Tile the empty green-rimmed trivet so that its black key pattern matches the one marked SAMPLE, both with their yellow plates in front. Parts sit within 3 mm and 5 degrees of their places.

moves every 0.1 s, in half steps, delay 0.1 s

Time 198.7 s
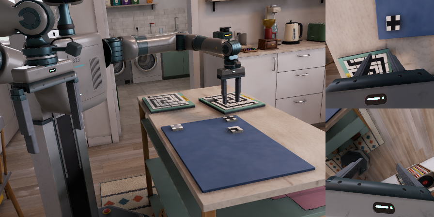C518 R435564406500600500455500411128e354493397 L577612597500600500405501470060e525539660

L478506346499506502500
L478506343
L478504343497504501500
L478506346498504499500e543498396
L482510355498506499500e537496402
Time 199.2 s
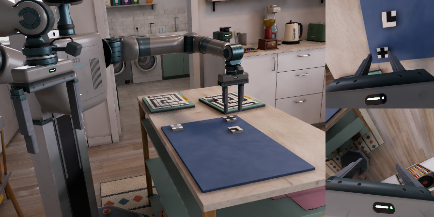C518 R435564406500600500455500411128e354493397 L573612567500600501404500473060e537541641

L484516366
L487524390500504500500
L490524414500504500500
L495526443
L498524467
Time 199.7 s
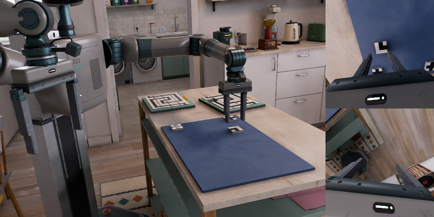C518 R435564406500600500455500411128e354494397 L569614542500600501403500476060e544542620

hold
L502512494
hold
hold
hold
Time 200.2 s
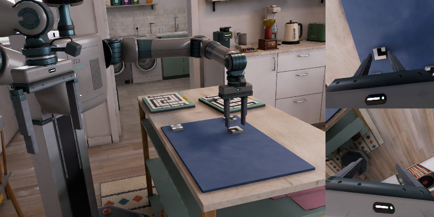C518 R435564406500600500455500411128e353494397 L568617538500600500403500477060e544543617

hold
hold
hold
L503504502
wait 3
L503514499499500502500
L503524499
L503528499
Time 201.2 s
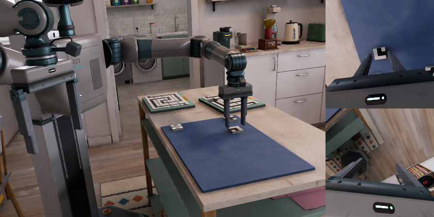C518 R435564406500600500455500411128e354494397 L568617539500600500403500477060e544543617

L504524501
hold
hold
hold
L503504499500500500460
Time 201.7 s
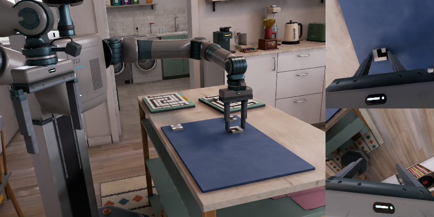C518 R435564406500600500455500411128e354494397 L569621539500600500403500477060e544545617

L503504499500500500460
L503504499500500500460
L503504499500500500490
L503502499500500500490
L503488499500500500490
L502474501500498500500
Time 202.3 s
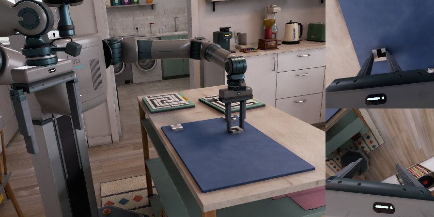C518 R435564406500600500455500411128e354494397 L569621539500600500403500477047e544545617

L503462514500490500500
L500460532500478500500
L498466557499466502500
L498476578499458502500
L496486596499454502500
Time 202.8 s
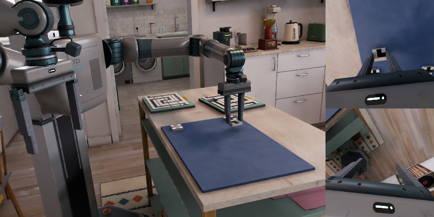C518 R435564406500600500455500411128e353494397 L568614544500600500406500466047e543542621

L495494608500452500500
L493498614502450501500
L494500616502450501500
L494500616501450503500
L494502616501450503500e444488609
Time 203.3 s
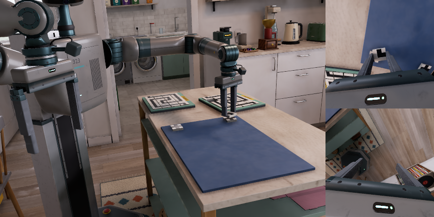C518 R435564406500600500455500411128e353494397 L567612565500600500422500437047e537541640

L494502616499450502500e438484610
L494502616500450500500e433486607
L493502618500450500500
L492500615502450501500
L494500616502450501500
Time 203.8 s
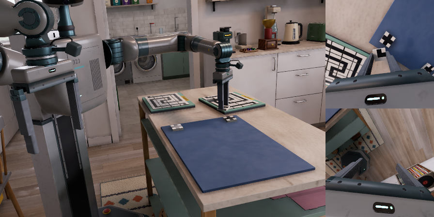C518 R435564406500600500455500411128e354494397 L565612588500600499448499415047e527540659

L494500616502450501500
L494502616502450501500
L493502618502450501500
L493502618500450500500
L494500616500450500500
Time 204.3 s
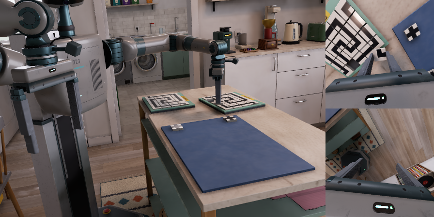C518 R435564406500600500455500411128e354494397 L563611611500600499479499402047e514540674

L494500616500450500500
L493500614502450501500
L494506609502450501500
L494514599502452501500
L495522583502456501500
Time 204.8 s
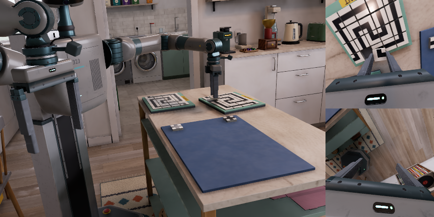C518 R435564406500600500455500411128e354494397 L562611633500600499513499401047e500540685

L497526565501462498500
L500524543501472498500
L500520524501482498500
L501514510
hold
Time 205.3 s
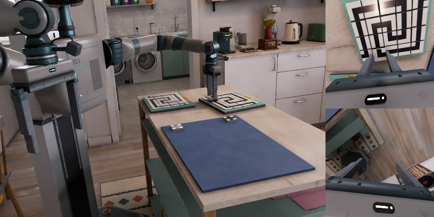C518 R435564406500600500455500411128e354494397 L561615644501600500534499406047e493540689

hold
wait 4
L501502496
hold
hold
hold
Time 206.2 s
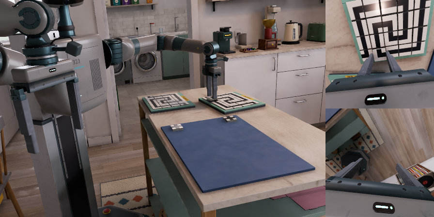C518 R435564406500600500455500411128e354494397 L560616644501600500535500406047e493540690

hold
L502510501
L503518502501500503500
L503522502
L502520501
L501516498
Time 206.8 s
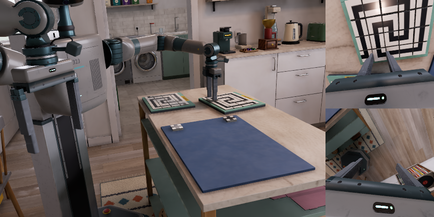C518 R435564406500600500455500411128e354494397 L561618645500600500535500406047e494540689

L501512498500500500513
L501508498
hold
hold
L501500498
L501488498
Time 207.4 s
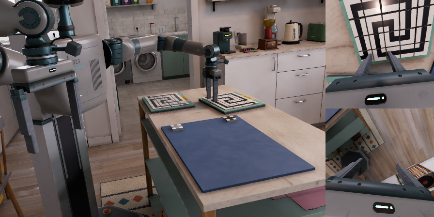C518 R435564406500600500455500411128e354494397 L560619645500600500535500406060e494540689

L499472497
L487448491
L469430482500500500540
L445420468500500500540
L422420458500500500540
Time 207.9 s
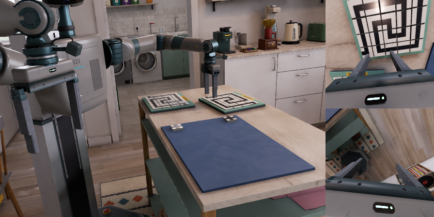C518 R435564406500600500455500411128e354494397 L558611643500600500535500406093e492539690

L409424449500500500528
L406426446
L416428453
L434428463501500503500
L456428475
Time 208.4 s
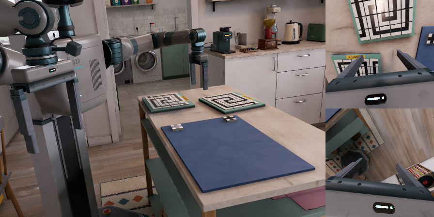C518 R435564406500600500455500411128e354494397 L541596634501600500535499406128e486538693

L475430483
L488450492
L496472495
hold
hold
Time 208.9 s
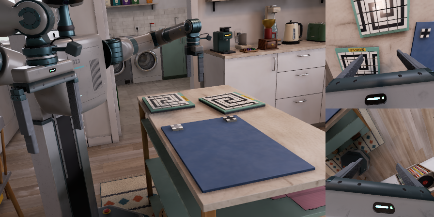C518 R435564406500600500455500411128e354494397 L536585631500600500535500406128e486537693

hold
hold
hold
hold
hold
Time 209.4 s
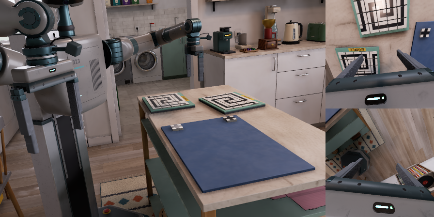C518 R435564406500600500455500411128e354494397 L536584631500600500535500406128e487537693

hold
hold
hold
